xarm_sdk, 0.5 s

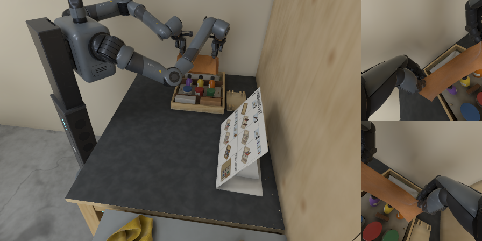R 666 -297 1086, -3 3 -100, 78 63 -1, 0, tips 17 44 122, 24 57 124, 6 55 124, -14 43 56. L 545 -151 1086, 2 -3 -100, -79 -62 0, 0, tips 17 -44 121, 25 -58 124, 6 -57 124, -14 -43 56. Base. Camera -328 -1159 1679, 50 58 -64, 76 -65 1
right.set_servo_cartesian([665.5, -297.3, 1085.9, -179.7, -2.8, 128.7])
right.set_gripper_position(0)
right.move_thumb(16.9, 43.5, 121.8)
right.move_index(24.4, 57.1, 124.3)
right.move_middle(5.6, 55.2, 124.1)
right.move_ring(-13.6, 42.8, 56.1)
left.set_servo_cartesian([545.3, -150.6, 1085.5, 180.0, -2.0, -51.8])
left.set_gripper_position(0)
left.move_thumb(17.4, -44.2, 120.7)
left.move_index(24.5, -58.1, 124.1)
left.move_middle(5.6, -56.8, 123.8)
left.move_ring(-13.6, -42.8, 56.1)
base.move(0.0, 0.0, 0.0)

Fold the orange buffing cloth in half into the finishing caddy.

right.set_servo_cartesian([663.5, -299.2, 1087.5, -180.0, -2.4, 128.7])
right.move_thumb(20.0, 66.3, 110.8)
right.move_index(23.5, 44.5, 118.5)
right.move_middle(5.6, 42.8, 117.7)
right.move_ring(-13.4, 42.6, 56.2)
left.set_servo_cartesian([543.2, -152.1, 1086.2, 180.1, -2.0, -51.8])
left.move_thumb(20.0, -63.4, 111.5)
left.move_index(23.5, -45.5, 119.1)
left.move_middle(5.6, -45.4, 118.2)
left.move_ring(-13.5, -42.9, 56.0)
base.move(57.3, 1.5, 2.7)
